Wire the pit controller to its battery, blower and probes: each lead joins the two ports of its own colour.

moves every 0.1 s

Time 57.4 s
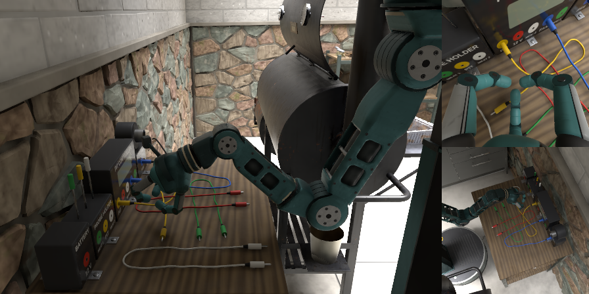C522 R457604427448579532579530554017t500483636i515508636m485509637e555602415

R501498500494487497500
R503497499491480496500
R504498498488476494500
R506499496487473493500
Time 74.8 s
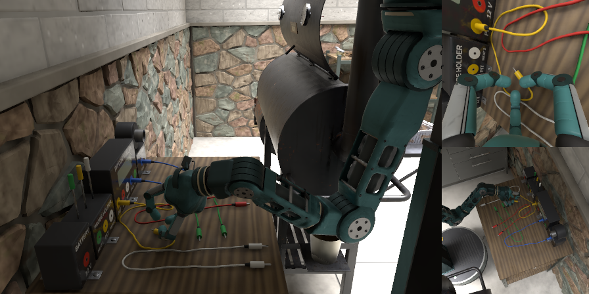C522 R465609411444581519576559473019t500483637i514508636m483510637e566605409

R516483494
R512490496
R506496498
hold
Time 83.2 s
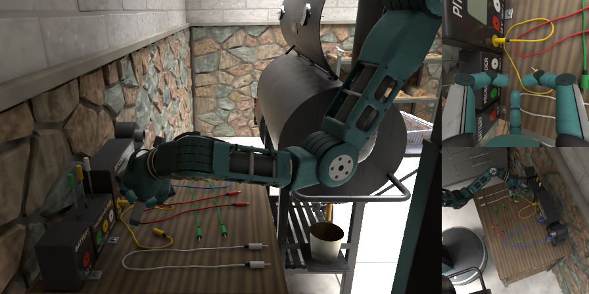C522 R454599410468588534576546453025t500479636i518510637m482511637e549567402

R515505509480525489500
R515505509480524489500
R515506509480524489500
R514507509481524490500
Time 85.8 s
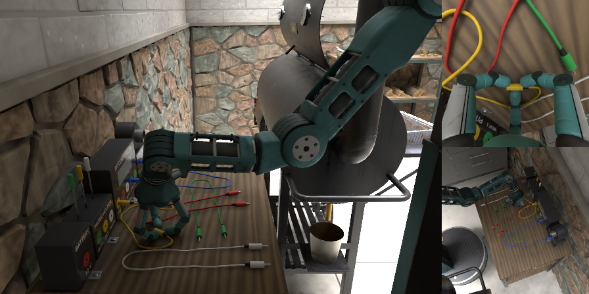C522 R463618414500600500542500409018t500482636i515509637m485508637e536560407

Rt500504500i495497499m505497499
Rt500499500i499500499m501499499
Rt500502498i495497496m505497496
Rt500505496i491495493m510494493
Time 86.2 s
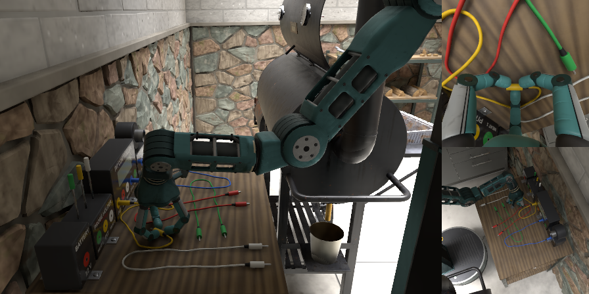C522 R463618414500600500542500409015t500483636i513508636m486508636e536560407

Rt500506496i490494493m511494492
Rt500504497i493496494m509495494
Ri494496495
hold
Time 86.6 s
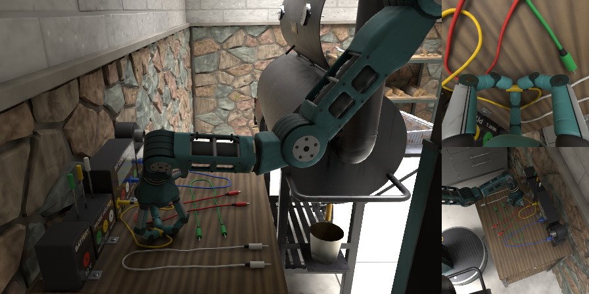C522 R463618414500600500542500409013t500485635i511507635m486508636e536560407

hold
hold
R500496500500503500500
R501492501500507500500
R502489502500513500500
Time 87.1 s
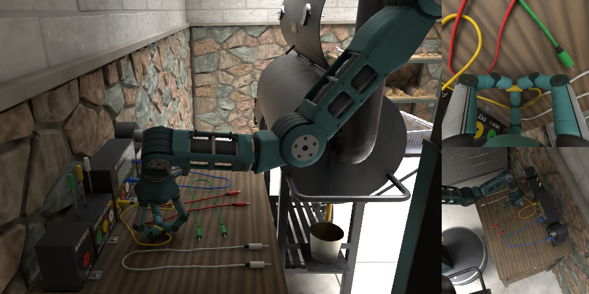C522 R463616414500600500538500408013t500485634i511507635m486508636e535559407

R503490504500516500500
R504493506500518500500
R504496506500518500500
R505499507500518500500
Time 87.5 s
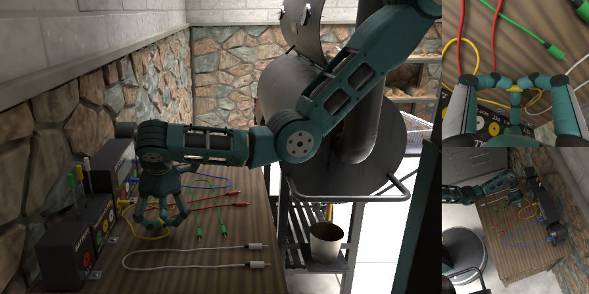C522 R465613416499600500511500401013t500485634i511507635m486508636e533557407

R506501507500518500500
R506503508500519499500
R505504507500518499500
R505507507500518500500
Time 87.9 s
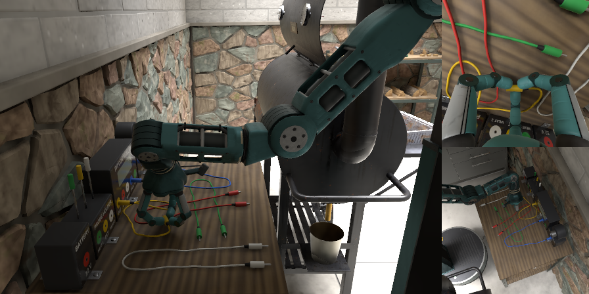C522 R467615419500600500485500401013t500485634i511507635m486508636e530555408

R505509506501517500500
R503508504500514500500
R501507502500509500500
R501505501500505499500
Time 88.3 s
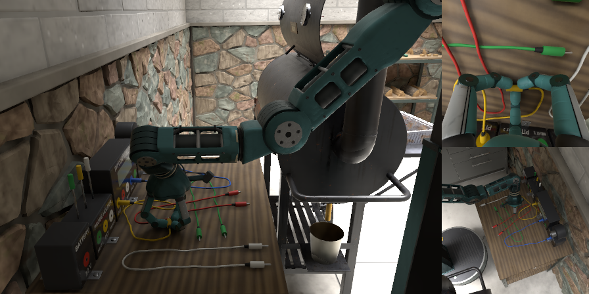C522 R468618421500600500467500405013t500485634i511507635m486508636e528553409

hold
R500500499500500500500
hold
hold
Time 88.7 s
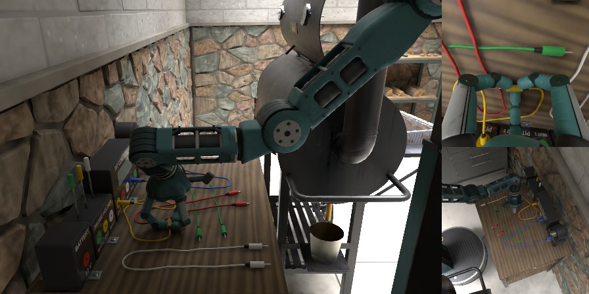C522 R468618421500600500467500406012t500486634i511507635m486508636e528553409

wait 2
Rm509495495
Rt500501499i496498496m507496496
Rt500498501i501501499m502499499
Rt500495502i506503501m497502501
Rt500494502i506504501m496502501
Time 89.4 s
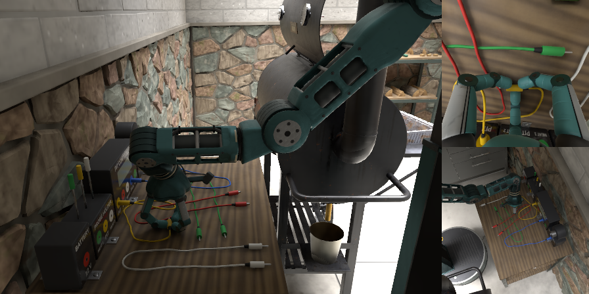C522 R468618421500600500467500406015t500484635i513508635m485508636e528553409

Rt500494502i506504502m496502501
Rt500497501i503502501
Rt500499500
R500499500
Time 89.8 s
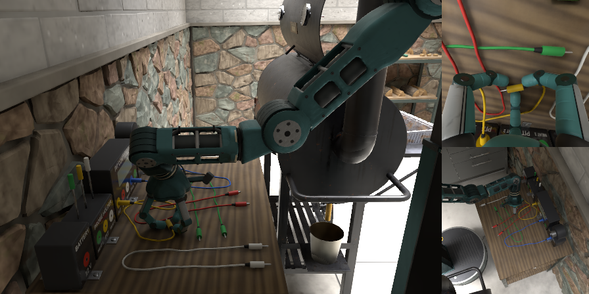C522 R468618421500600500467500406026t500478637i518511637m482511637e528553409

R500495500t500501500
R500490500
R500485500
R500481500
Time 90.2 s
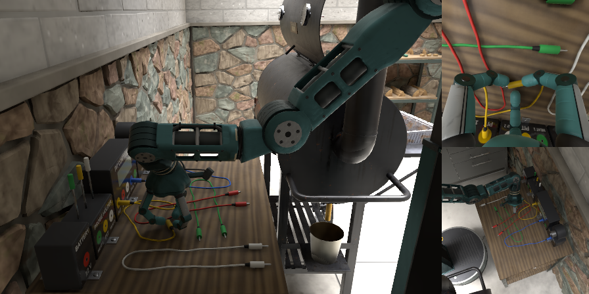C522 R468615421500600500467500406025t500479637i518511637m482511637e528553409

R500485500
R500493500
hold
hold
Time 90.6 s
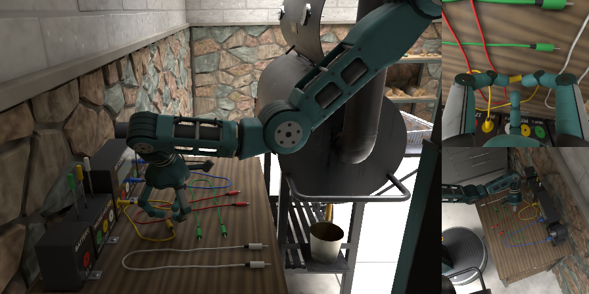C522 R468611421500600500467500406025t500479637i518511637m482511637e528553409

R501493498505494500500t500504500i496498500m504498500
R502487494510488500500t500506496i492495495m508495495
R505487487516481500500t500502500i498499500m502499500
R506490482520477501500t500504497i494496496m507496496
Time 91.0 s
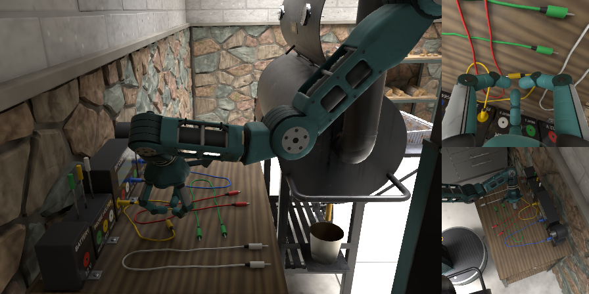C522 R469607419499599513482513402014t500484635i513508634m487508634e531556405

R507493481522475501500t500510494i487492490m514492490
R506495483522475501500t500501499i498499499m502499499
R504497487522474501500t500496503i505503504m495503504
R503499491521475502500
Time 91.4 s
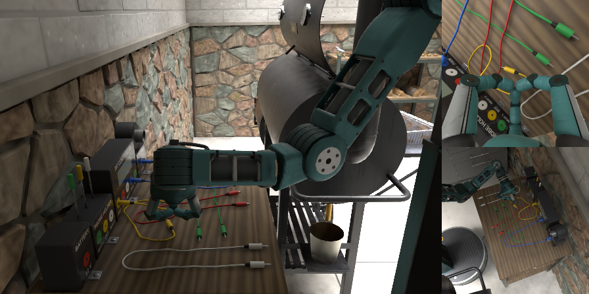C522 R471604412488590541516543411007t500486634i510506633m490506633e543563397

R502502495517480502500
R501505498513485501500t500499501
R500504500507492500500
R500502500502497500500
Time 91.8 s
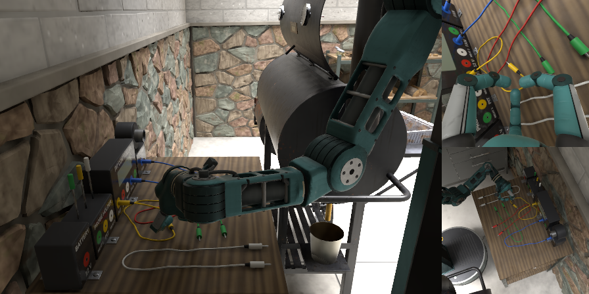C522 R471605411476581554534559427017t500483636i514508636m486508636e551567396

hold
hold
R497506506499502500500
R495513511498504500500
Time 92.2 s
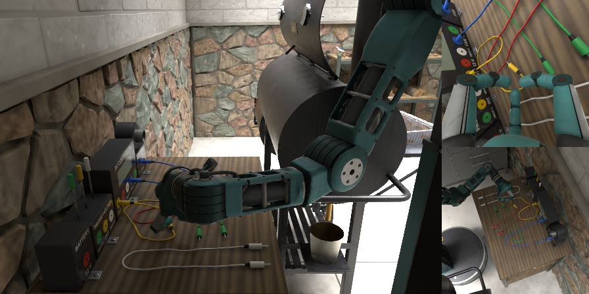C522 R471606412476581553534559426017t500483636i514508636m486508636e551567397

R494518514498505499500
R494520514498505499500
R495518511
R497514506
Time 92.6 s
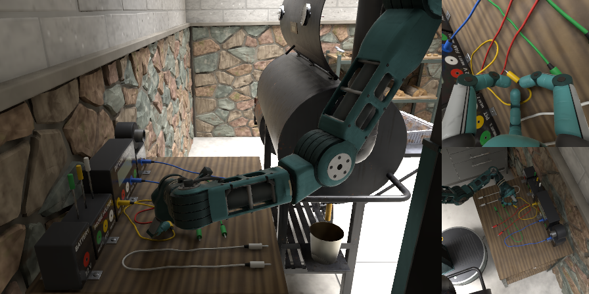C522 R469614417480583553530556423017t500483636i514508636m486508636e546565398

R499510502
R500506501
R500503500
R500502500
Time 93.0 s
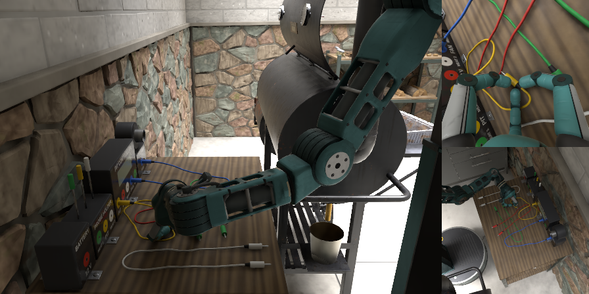C522 R468616418480583553530556423017t500483636i514508636m486508636e545564398

hold
hold
Rt500505500i496498500m504498500
hold
Rt500505500m504498500
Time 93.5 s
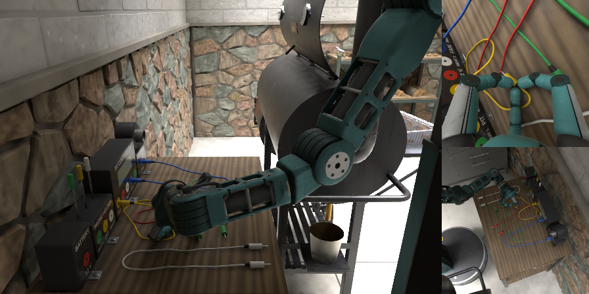C522 R468617418480583552530556423009t500487636i512507636m489506636e545564398

R500502500t500505500i496498500m504498500
Rt500502500i496498500m504498500
Rt500502498i496498497m505497497
Ri495497496
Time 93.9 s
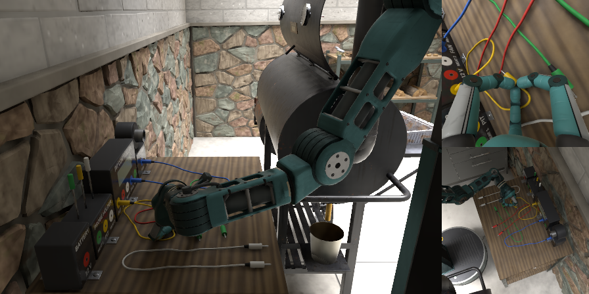C522 R468616418479583553530556423006t500490635i510506637m490506637e545564397

Ri495497495m505497495
Rt500503499i494497496m506497495
Ri494496495m506496495
Rt500503499i493496495m507496494
Rt500503499i492496494m508495494
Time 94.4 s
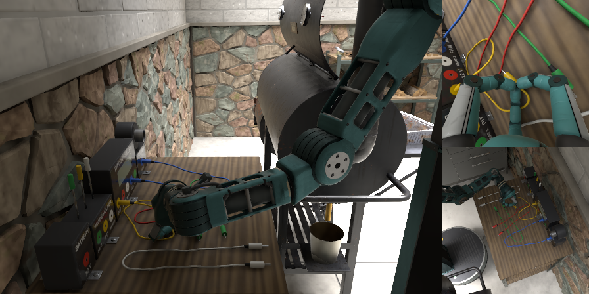C522 R468617418480583553530556423004t500492633i510506637m490506637e545564397

Rm509495493
R500502501t500502499i491495493m509495493
Rt500503500i490494493m510494493
Rt500503499i490494492m511494492
Ri489494491m511493491
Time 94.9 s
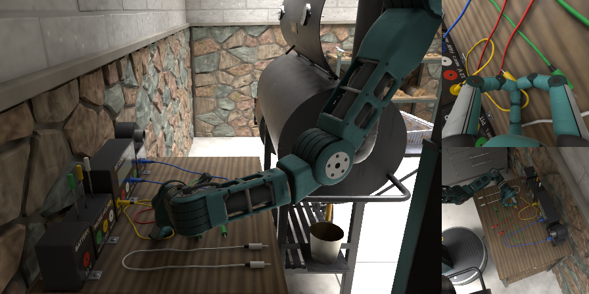C522 R468617418480583552530556423001t500494633i509505636m491505637e545564398

Rt500504498i488493491m512493490
Rt500505498i488493490m513493490
Rt500505497i487492489m514492489
hold
Rt500506496i485492488m515491487
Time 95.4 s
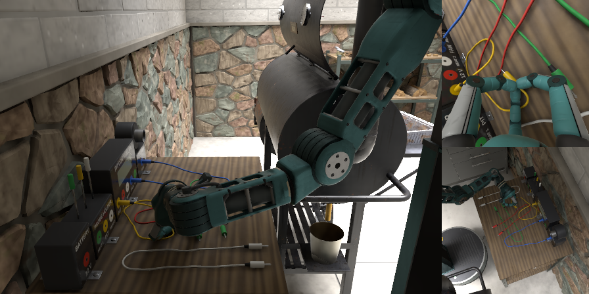C522 R468617418480583552530556423001t500494633i509505637m491505637e545564398

Rt500507496i485491487
Rm516491486
Rt500508495i484490486m517490485
Ri483490485m518490484
Rt500508494i482490484
Rt500509494i482489483m519489483
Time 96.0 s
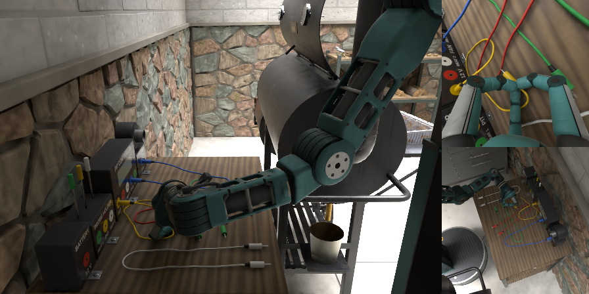C522 R468617418480583552530556423001t500495633i509505637m491505637e545564398

Rm520489482
R500501500t500510493i480489482m520488481
R500497500501496500500i480488481m521488480
R499490500503491501500t500511492i479488480m521488479
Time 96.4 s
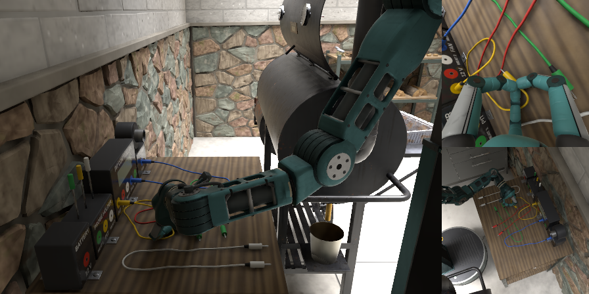C522 R468616418478582552532557424000t500495633i509505637m491505637e546565398

R497480498506482501500i479488479m522487478
R496473496507475501500t500512491i478487478
R493474495507472500500m523487477
R489479494506471498500t500513490i477487476m524486476
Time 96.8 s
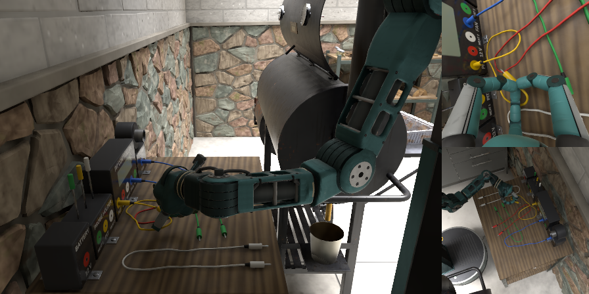C522 R465606416460578549555563445000t500495633i509505637m491505638e558571402

R484488493505471497500i476486476m524486475
R481495491504471497500t500513489i476486475m525486474
R479501489505471497500t500514489i475486474m525485473
R477505488506471497500t500514488i475485473m526485472
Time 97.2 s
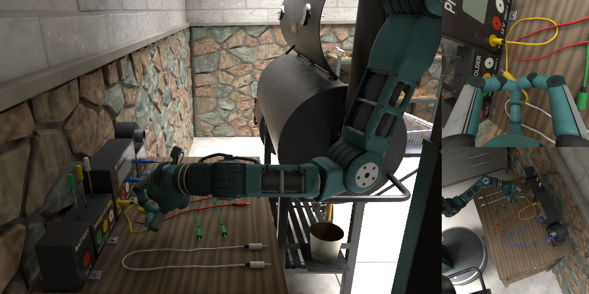C522 R457604412446577535575562478000t500496633i509505638m491505638e564574407

R477509489507472497500t500515488i474485472
R477511491507473497500t500515487i474485471m527485470
R482509494507478498500
R487506497505485499500t500516487i473484470m528484469
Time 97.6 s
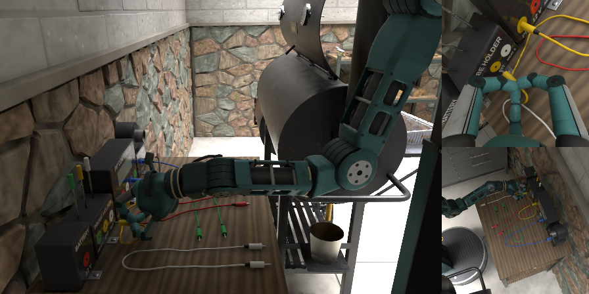C522 R448607408440576523579560511000t500496633i509505638m491505638e562573409

R494503499503492500500t500516486i473484469m528484468
R498501500501497500500i472484468m528484467
Rt500517485i472484467m529483466
Rt500518484i471483466m529483465
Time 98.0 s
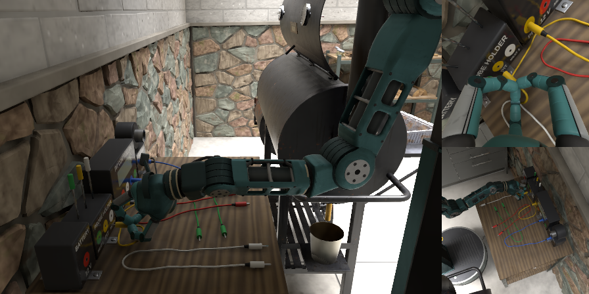C522 R447608408439576521579560515000t500496633i509505638m491505638e561573410

Ri471483465m530483464
Ri470483464
Rt500518483i470483463m531482462
hold
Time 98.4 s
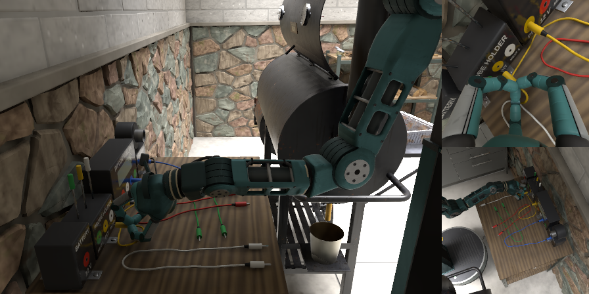C522 R447608408439576521579559515000t500496633i509505638m491505638e561573410

R500500500501501499500
R498500499503503498500
R496500498504503499500
R495500499
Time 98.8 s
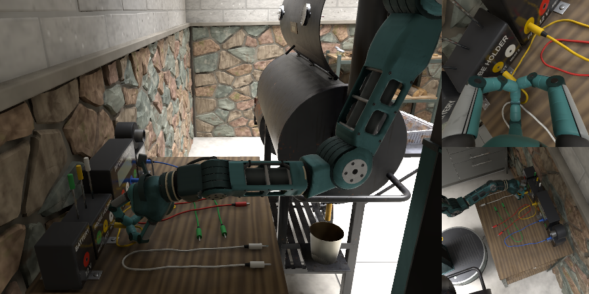C522 R446608408441576526580558515000t500496633i509505638m491505638e560573409

R494499500501501500500
R494499501
R494500500
R493499500t500518483
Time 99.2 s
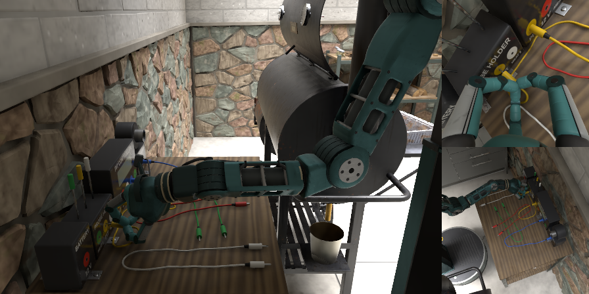C522 R445608408441576527581557514000t500497633i509505638m491505638e557572408

R491498500
R489498500
R487498500
R485497500t500517484i469482463
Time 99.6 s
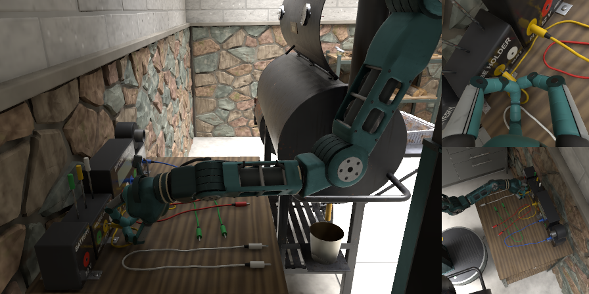C522 R444609408442577527581556514000t500499632i510506637m490506638e556571408

R483495500
R497502500500500500500
hold
hold
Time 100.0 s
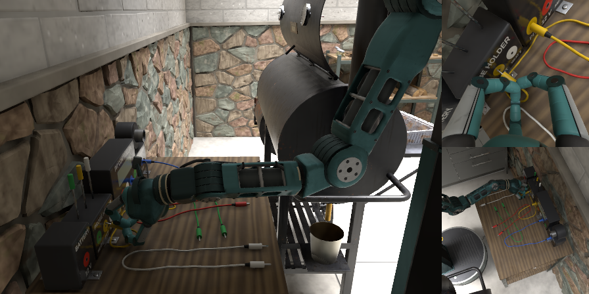C522 R444610408442577528582556514000t500500631i510505638m490506638e556571408

hold
Rt500515486
hold
hold
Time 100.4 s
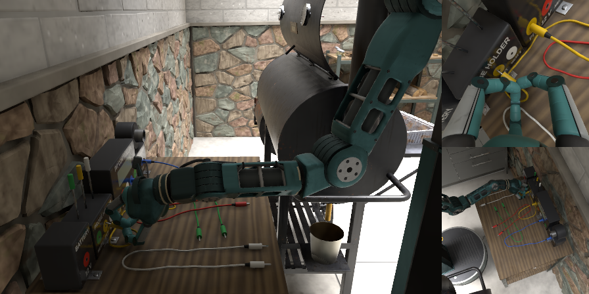C522 R444610408442577528581556514000t500501632i509505638m490505638e556571408

R498500500
R500500500
R501500500
Rm532481462
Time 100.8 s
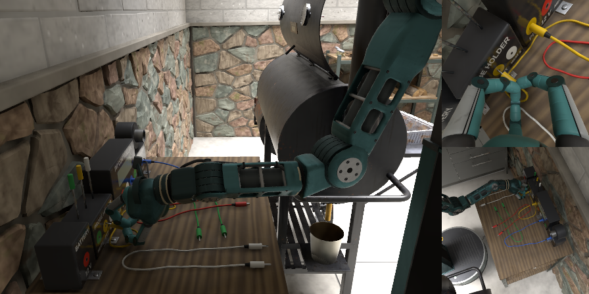C522 R444610408442577527581557514000t500500632i509505638m491505638e557571408

hold
hold
hold
hold
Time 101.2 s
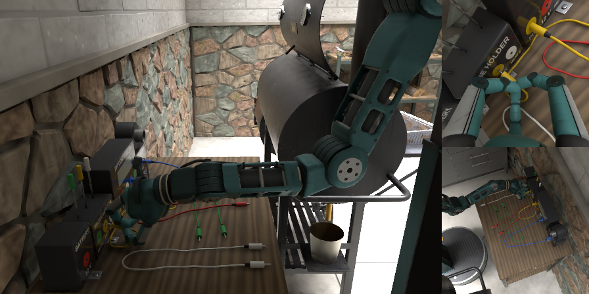C522 R444610408442577527581556514000t500500632i509505638m491505638e557571408

hold
hold
hold
hold
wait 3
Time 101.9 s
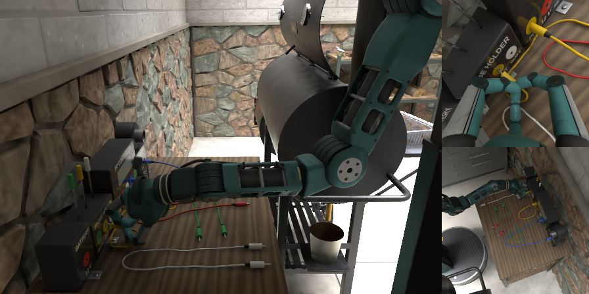C522 R444610408442577527581556514000t500500632i509505638m491505638e557571408

hold
hold
Rt500515485
hold
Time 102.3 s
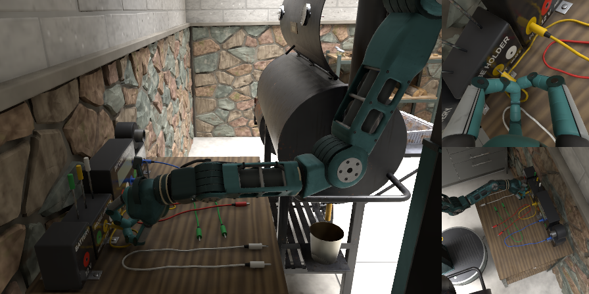C522 R444610408442577527581556514000t500500632i509505638m491505638e557571408

hold
hold
hold
hold
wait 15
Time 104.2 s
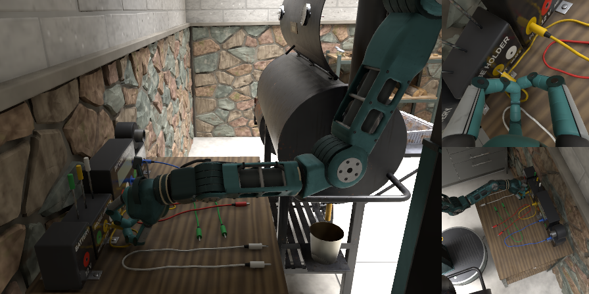C522 R444610408442577527581556514000t500501632i509505637m491505638e557571408

hold
hold
hold
hold
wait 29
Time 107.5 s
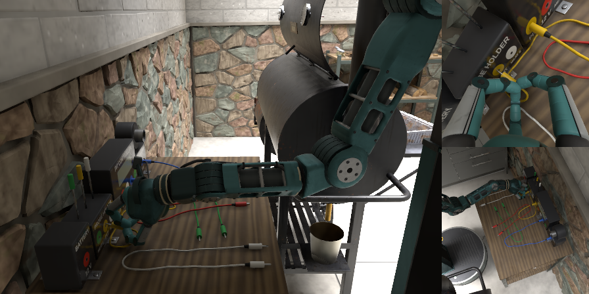C522 R444610408442577527581556514000t500501632i509505637m491505638e557571408

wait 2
R501501500
R502502500
R501504500
R500504501
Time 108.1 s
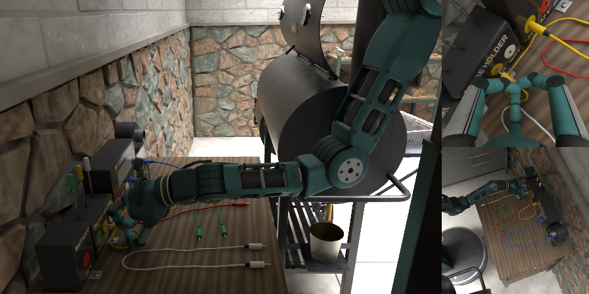C522 R445611408442577527581556514000t500501632i509505637m491505638e557572408

R498503501
R497501501
R497499500
R498499500
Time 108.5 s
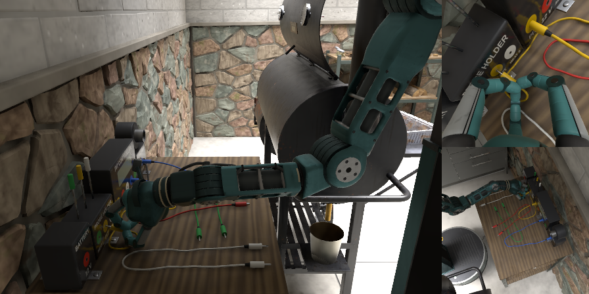C522 R444611408442577527581556514000t500501632i509505637m491505638e556571408

R498498500
R499496499
R499494499
R499494499
